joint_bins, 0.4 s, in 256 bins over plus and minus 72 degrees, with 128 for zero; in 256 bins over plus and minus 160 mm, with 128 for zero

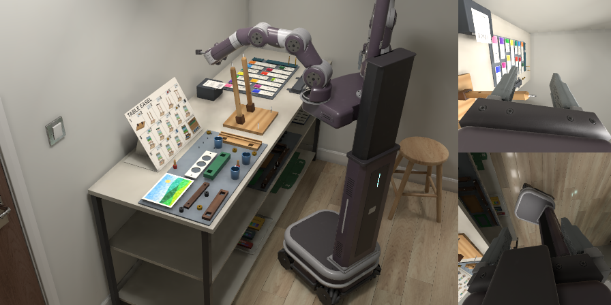R joints 47 6 25 123 0 34 7, 227 -365 1066, -11 12 -99, -81 -58 2, 94. L joints 28 38 40 51 -94 -68 -49, 645 271 1163, 66 -69 -29, 2 -37 93, 60. Torso joints 819. Base. Camera -1256 1584 2112, 68 -48 -56, -58 -81 0

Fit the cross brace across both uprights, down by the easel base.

128 128 128 128 128 128 128 255 133 131 128 132 147 128 150 164 128 128 128 128
